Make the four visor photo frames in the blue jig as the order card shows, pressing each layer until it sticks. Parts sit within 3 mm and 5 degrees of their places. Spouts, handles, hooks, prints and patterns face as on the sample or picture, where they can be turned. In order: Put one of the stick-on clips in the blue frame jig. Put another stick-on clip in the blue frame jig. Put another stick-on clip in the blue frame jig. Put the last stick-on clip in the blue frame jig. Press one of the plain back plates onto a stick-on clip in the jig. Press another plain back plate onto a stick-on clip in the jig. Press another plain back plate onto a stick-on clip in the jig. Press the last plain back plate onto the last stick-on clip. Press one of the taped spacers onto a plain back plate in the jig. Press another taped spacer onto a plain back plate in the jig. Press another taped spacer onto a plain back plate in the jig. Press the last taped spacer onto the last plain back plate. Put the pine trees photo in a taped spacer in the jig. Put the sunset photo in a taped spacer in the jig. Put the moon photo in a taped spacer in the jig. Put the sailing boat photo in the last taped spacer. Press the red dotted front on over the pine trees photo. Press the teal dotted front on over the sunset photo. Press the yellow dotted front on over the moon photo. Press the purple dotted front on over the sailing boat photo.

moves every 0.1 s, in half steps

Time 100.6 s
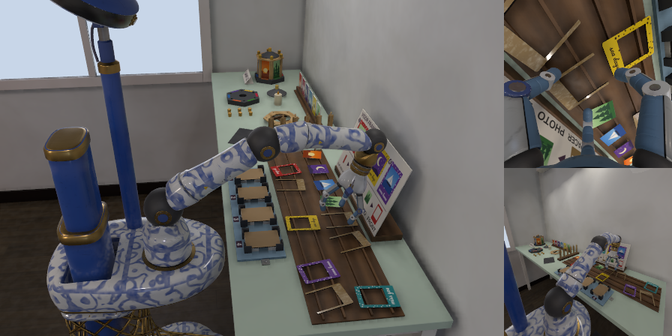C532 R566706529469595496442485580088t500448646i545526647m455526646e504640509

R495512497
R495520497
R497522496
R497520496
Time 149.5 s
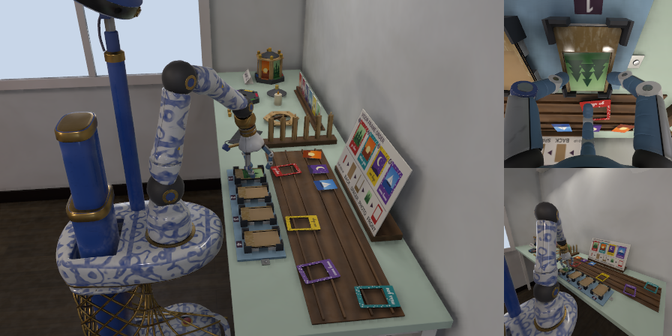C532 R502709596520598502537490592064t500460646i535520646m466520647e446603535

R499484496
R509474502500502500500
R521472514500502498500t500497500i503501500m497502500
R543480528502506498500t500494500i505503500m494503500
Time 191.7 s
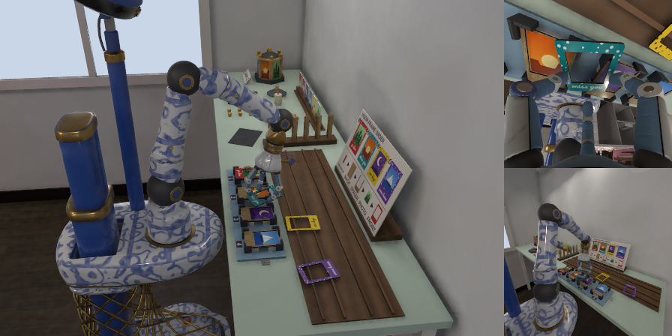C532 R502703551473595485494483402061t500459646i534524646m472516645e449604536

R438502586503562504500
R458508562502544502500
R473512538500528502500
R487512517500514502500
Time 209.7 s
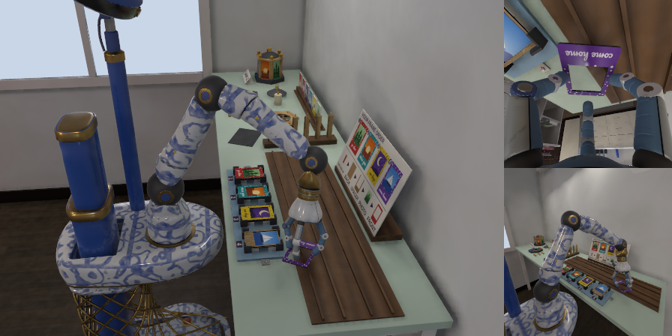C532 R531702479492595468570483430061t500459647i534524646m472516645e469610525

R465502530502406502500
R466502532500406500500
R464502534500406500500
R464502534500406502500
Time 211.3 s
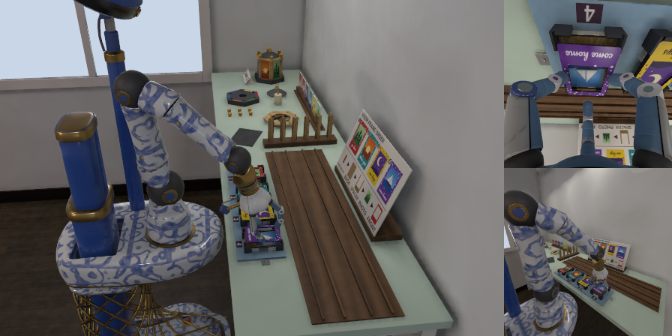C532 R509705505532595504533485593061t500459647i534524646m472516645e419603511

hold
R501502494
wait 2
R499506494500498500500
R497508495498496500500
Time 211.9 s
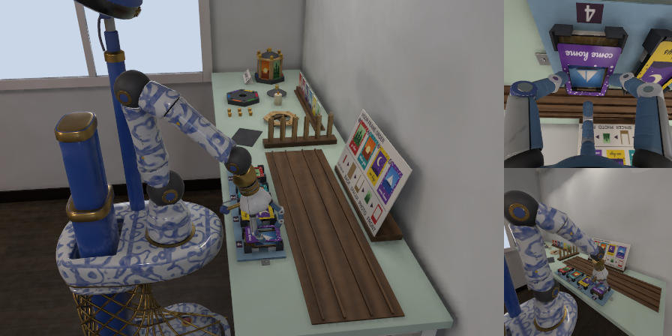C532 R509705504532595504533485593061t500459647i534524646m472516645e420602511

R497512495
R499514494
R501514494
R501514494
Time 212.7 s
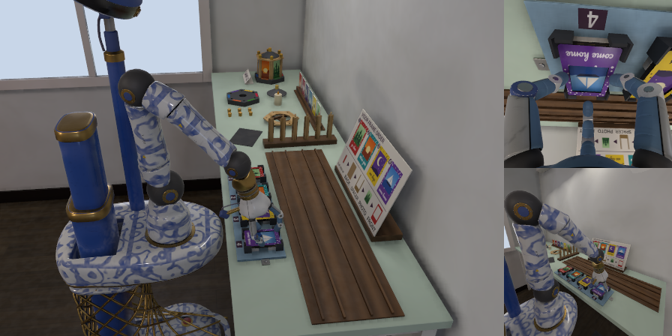C532 R509708504532595504531486594061t500459646i534525646m472516645e423602512

R501514496500500500500
hold
R501514496
hold
Ri493492499
R501506496t500502500i496494500m497502501
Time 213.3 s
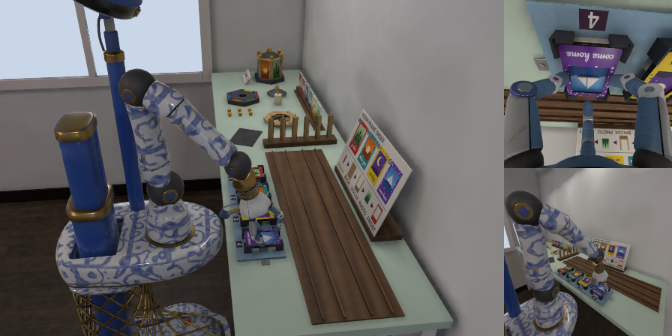C532 R509708504531595503531486594060t500460646i533526646m472516645e423602512

R501500496t500497500i502497500m491505501
R501500496t500493501i506500501m488507502
Ri507500501m490506501
Rt500495500i507500500
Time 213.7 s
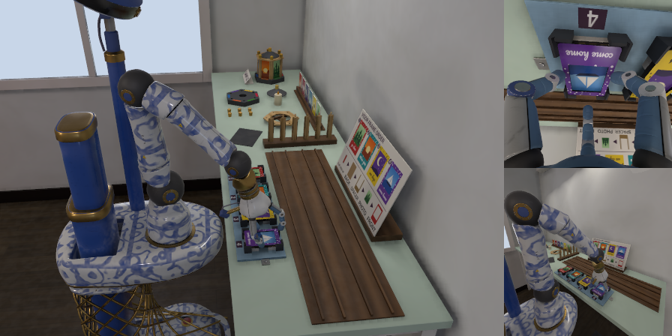C532 R509708504532595503531486594076t500453647i539525647m461523647e422602512

Ri504499500
hold
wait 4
R501496494
R501486494
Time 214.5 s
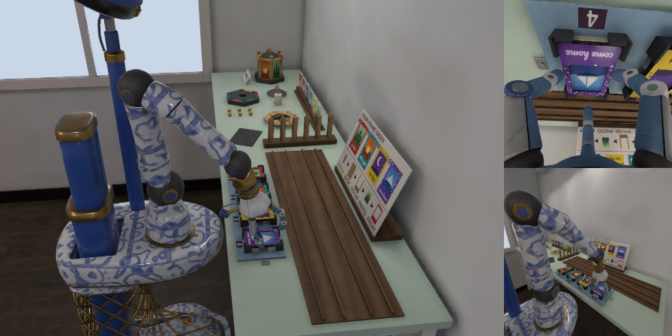C532 R509707504532595503531486594079t500452646i542524647m460523647e422602512

R501474496
R498464492
R491436467
R483412438t500498500i502502500m497502500
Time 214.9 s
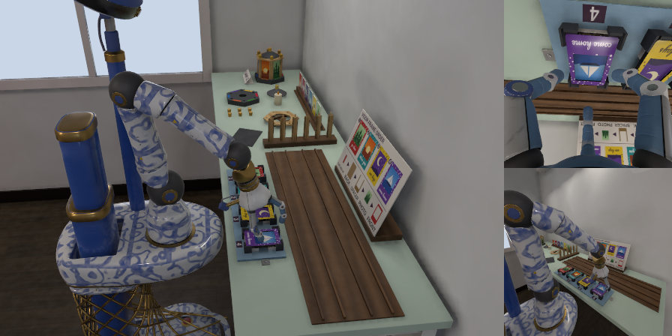C532 R508698502532595503531486594079t500452646i542524647m460523647e415603510

R475410421t500492500i507504500m492505500
R475422417t500487500i512507500m488507500
R478440425t500483500i515509500m485508500
R483458436t500483500i516509500m484509500
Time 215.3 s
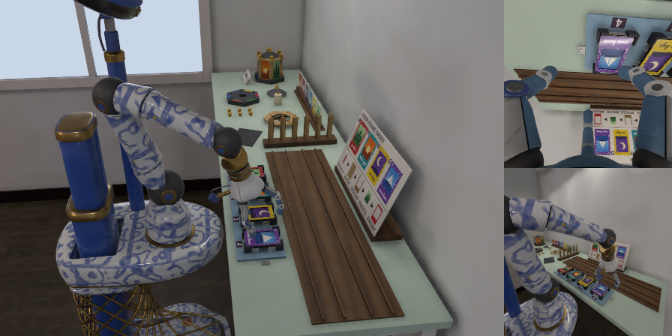C532 R503681487532595503532486594104t500439647i552530647m448530647e406606507

R488476453t500485501i516509500m484509500
R494490471t500485500i514508499m486508499
R497500484
hold
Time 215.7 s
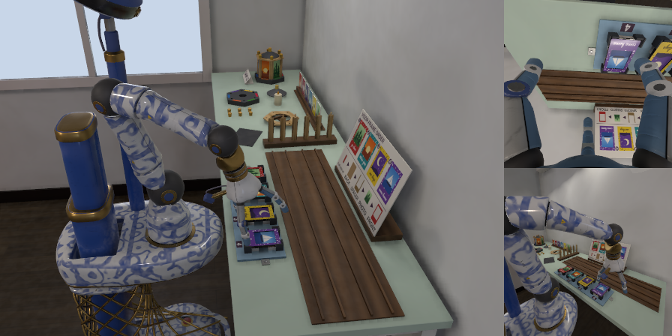C532 R501678481532595503532486594142t500420647i570540646m430540646e406606507

Ri501501500
Rt500499500
hold
hold
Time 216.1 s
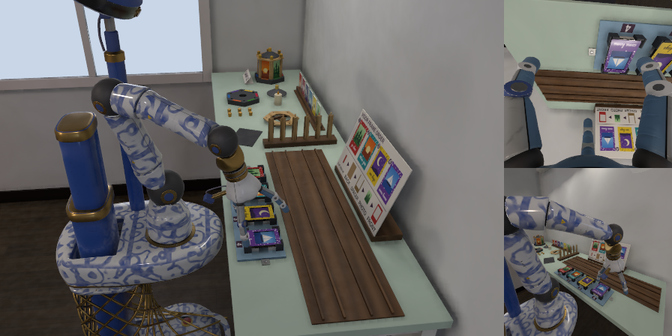C532 R501678481532595503532486594142t500418647i571541646m429541646e406606507

hold
hold
hold
hold
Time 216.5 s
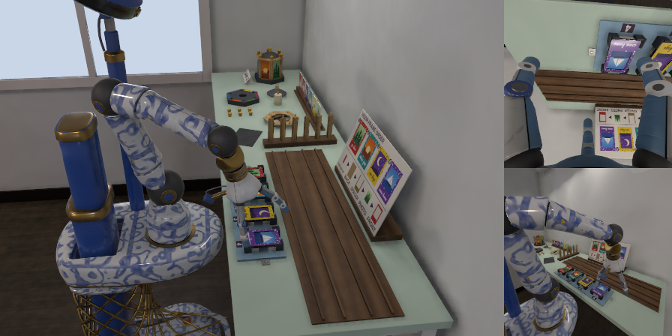C532 R501678481532595503532486594142t500418647i571541646m429541646e406606507

hold
hold
hold
hold
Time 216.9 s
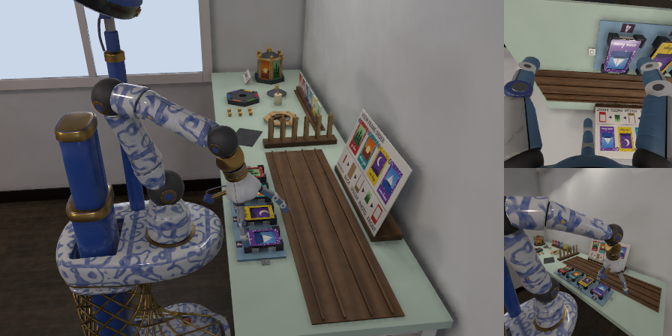C532 R501678481532595503532486594142t500418647i571541646m429541646e406606507

done
